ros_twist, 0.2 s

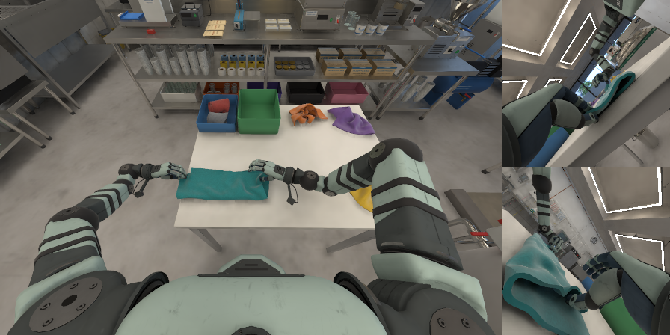R 472 -17 844, 25 70 -66, 22 63 75, 52, tips 13 7 104, 18 71 105, 3 72 105, -10 72 102. L 476 280 814, 5 -77 -64, -5 64 -77, 0, tips 12 -31 106, 16 -43 106, 4 -43 107, -11 -38 102. Base. Head 0 56. Camera 126 1 1409, 56 0 -83, 0 -100 0

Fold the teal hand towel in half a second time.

right_twist: {linear: {x: 0.005, y: 0.013, z: -0.003}, angular: {x: 0.00, y: 0.00, z: 0.00}}
right_gripper: {position: 0.052}
right_thumb: {thumb_x: 0.000, thumb_y: 0.000, thumb_z: 0.000}
right_index: {index_x: 0.000, index_y: 0.000, index_z: 0.000}
right_middle: {middle_x: 0.000, middle_y: 0.000, middle_z: 0.000}
right_ring: {ring_x: 0.000, ring_y: 0.000, ring_z: 0.000}
left_twist: {linear: {x: 0.000, y: 0.000, z: 0.000}, angular: {x: 0.00, y: 0.00, z: 0.00}}
left_gripper: {position: 0.000}
left_thumb: {thumb_x: 0.000, thumb_y: 0.000, thumb_z: 0.000}
left_index: {index_x: 0.000, index_y: 0.000, index_z: 0.000}
left_middle: {middle_x: 0.000, middle_y: 0.000, middle_z: 0.000}
left_ring: {ring_x: 0.000, ring_y: 0.000, ring_z: 0.000}
cmd_vel: {linear: {x: 0.000, y: 0.000}, angular: {z: 0.00}}
head: {pan: 0.00, tilt: 0.00}
